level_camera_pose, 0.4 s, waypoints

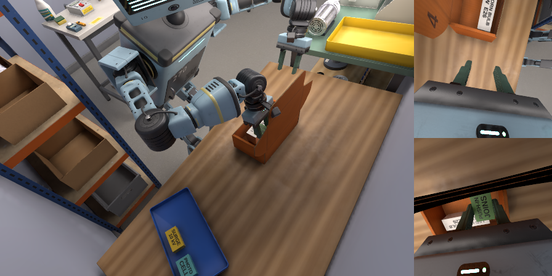R 70 661 507, 16 98 -13, -67 1 -74, 41. L 199 609 761, -23 93 -27, -75 1 66, 50. Base. Camera 776, -16 78 60, 98 20 0
R518665377516598487433501426041 L550652440477593473425501566050 B500500500

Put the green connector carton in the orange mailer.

R518678377516598486433500426039
